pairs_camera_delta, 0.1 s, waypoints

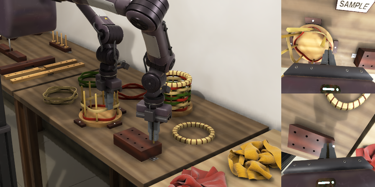R 45 147 1595, 1 92 39, 91 16 -39, 6. L -121 48 1807, 0 92 39, 62 31 -72, 1. Base. Camera 821, -1 -92 -39

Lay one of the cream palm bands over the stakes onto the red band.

R: position x=+1 y=+1 z=-1 rotation rx=+0.0 ry=+0.1 rz=-0.1 grip=-6 | L: position x=+1 y=+26 z=+11 rotation rx=+0.0 ry=+1.0 rz=-0.1 grip=+17 | base forward=+0 left=+0 turn_left=+0.0
